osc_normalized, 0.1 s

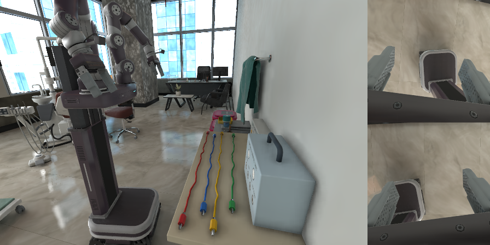R 219 -384 354, 42 -1 -91, -1 -100 1, 94. L 261 292 375, 37 -20 -91, -23 -97 12, 94. Base. Camera 541 -941 428, -8 94 -33, 100 8 -3

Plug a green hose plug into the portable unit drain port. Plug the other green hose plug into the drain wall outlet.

[0.006, -0.001, 0.001, 0.000, 0.000, 0.000, -1.00, 0.006, -0.004, 0.000, 0.000, 0.000, 0.000, -1.00, 0.100, -0.076, -0.016]
